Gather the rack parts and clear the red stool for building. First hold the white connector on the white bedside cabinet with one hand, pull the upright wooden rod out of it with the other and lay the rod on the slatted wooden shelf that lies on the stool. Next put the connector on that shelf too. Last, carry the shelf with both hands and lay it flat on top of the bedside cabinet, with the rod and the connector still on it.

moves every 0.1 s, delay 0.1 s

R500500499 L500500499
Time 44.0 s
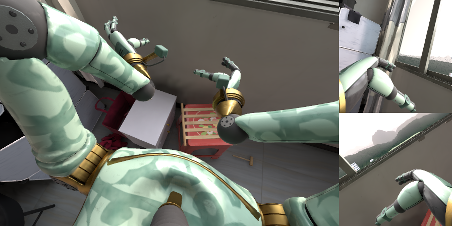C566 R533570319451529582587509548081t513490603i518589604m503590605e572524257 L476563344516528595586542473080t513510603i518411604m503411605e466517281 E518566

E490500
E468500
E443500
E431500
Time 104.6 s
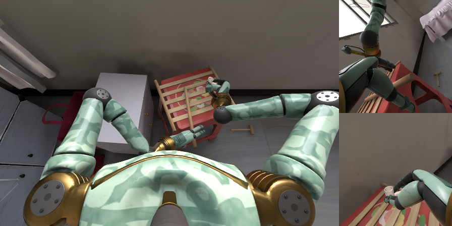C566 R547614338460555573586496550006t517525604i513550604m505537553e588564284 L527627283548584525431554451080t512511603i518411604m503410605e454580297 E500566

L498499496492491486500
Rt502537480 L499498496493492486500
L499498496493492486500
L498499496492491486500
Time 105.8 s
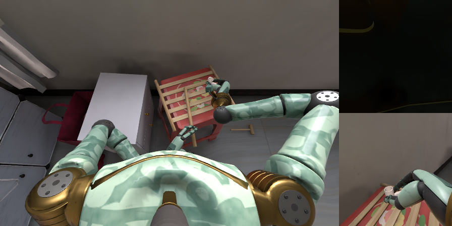C566 R547614338460555573586496550006t517525604i513549604m505537553e588564284 L526624278582550527496553415080t512511603i518411604m503410605e449606283 E500566

L499499498493493488500e500513487
L499499501495494490500
L499499503497496493500
L499500502498498497500
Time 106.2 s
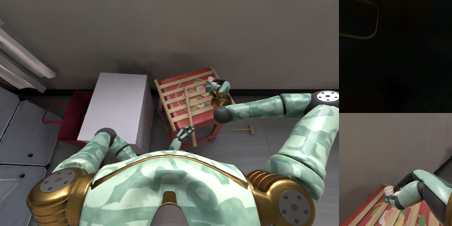C566 R547614338460555573586496550006t517525604i513549604m505537553e588564284 L526623278587538532513545412080t512511603i518411604m503410605e450611278 E500566

hold
hold
hold
Rt502537480i509464472 L499499507
L499499513
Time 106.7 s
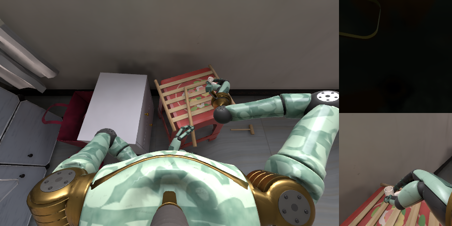C566 R547614338460555573586496550006t517525604i513549604m505537553e588564284 L526623279587538532514543411080t512511603i518411604m503410605e450612277 E500566

L499499514
L499500513
L498500513
L498500515
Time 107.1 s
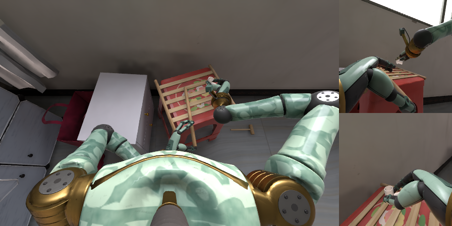C566 R547614338460555573586496550006t519525604i514549603m505537553e588564284 L526623285587538532514543411080t512511603i518411604m503410605e448608280 E500566

L498500517
L497500519
L497499520
L498500520
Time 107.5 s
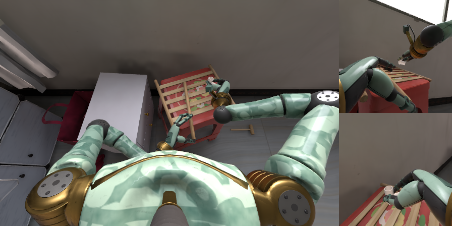C566 R547614338460555573586496550006t520525604i514548603m505537553e588564284 L525623292587538532514543411080t513511603i518411604m503410605e445604283 E500566

L498500520
L497500519
L497500515
L498500511
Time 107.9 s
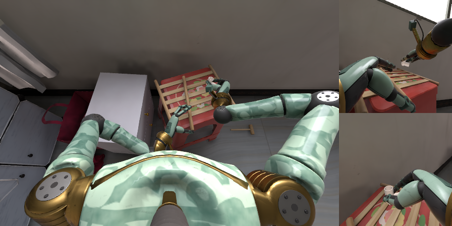C566 R547614338460555573586496550006t520525604i514548603m505537553e588564284 L524623301587538532514543411080t513511603i518411604m503410605e443600286 E500566

hold
L500499501
hold
hold
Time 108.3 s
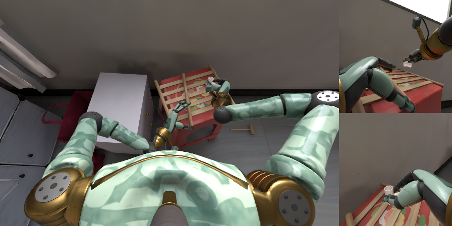C566 R547614338460555573586496550006t520525604i514548603m505537553e589564284 L524623304587538532514543411080t513511603i518411604m503410605e442598287 E500566

R499506499500500496500 L499494492499499499500
R498512499500500493500 L498489486497497499500t500491501i500504501m500504500
R497515499501500491500 L495487490493494499500t500483501i500512501m500512500
R498517499501500490500 L492488497489491498500t500484501i500512501m500512500e498503496
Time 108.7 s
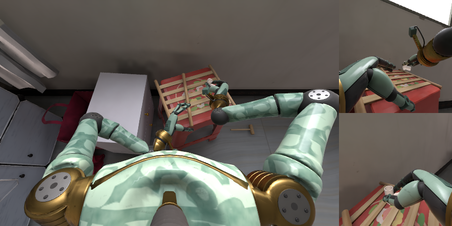C566 R547617338464558573586490550006t520525604i514548603m505537553e587565286 L523620301586538534518540410080t513507604i518414605m503412605e442599286 E500566

R498515499500500493500 L490490502486489498500t500487500i500512500m500512500e497503496
R499511499500500496500 L489491506485489498500t500487500i500510500m500512500
R500509499 L489491507485488498500t500488500i500511500m500512500
R499507499 L489491507486488498500t500494500i500511500m500512500
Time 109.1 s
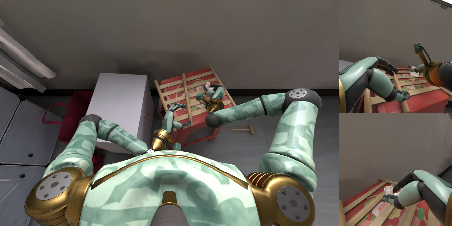C566 R547624338469560574585482550006t520525604i514548603m505537553e582569289 L519616303581544538533519408048t513489604i518429606m503428605e442600285 E500566

R499504499 L489492507486488498500t500496500i500504500m500505500
Rt498530488i506471482 L488492508485488498500t500497500i500505500m500505500
Rt498511497i502489495 L488492508485488498500t500496499i500504499m500501499
Rt500499500i500501500 L489493508485488498500t501483496i500513497m500507498
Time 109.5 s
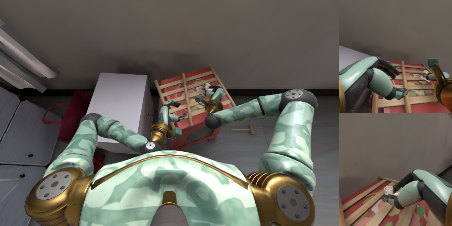C566 R547625338469560574585482550006t521524605i514548603m505537553e581571290 L514613306575551542550497413034t513483604i518437606m503437605e443600286 E500566

Rt500499499i500502500 L489494508486488498500t500496499i500504499m500502499
Rt500498499i500503500 L489495507486488498500t501485496i500510498m500506499
Rt500497499i500504500 L489497507485488498500t500508502i500494501m500499501
Rt496490500i500513501m500499504 L488498508485488498500e502495505
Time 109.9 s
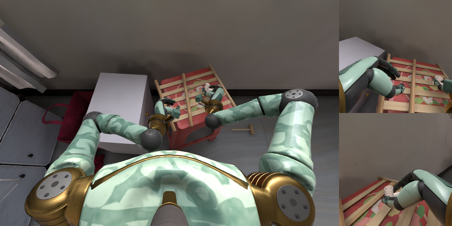C566 R547625338469560574585482550011t521521604i513551604m505537553e581571290 L509610310569558542564477427015t513471602i518446604m503442604e445599287 E500566

Rt494492501i499513502m500498506 L488499508486488498500i500493502e498484510
Rt493495500i499508501m500499507 L489500508486488498500e497481510
Rt495500500m500500505 L489501508485488498500e495484507
Rm500501504 L488502508485489498500e494486505
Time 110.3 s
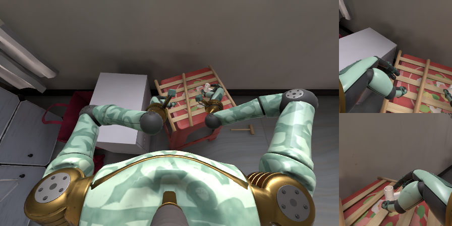C566 R547625338469560574585482550023t515514604i513563605m505536559e581571290 L504610313564565541575460446029t513481604i518439606m503440605e445594290 E500566

L488504508485489498500e493487504
R500499499 L488505508485488498500e492484504
R501495495 L489506508485488498500e492483504
R503490491 L488507508485488499500e491485503
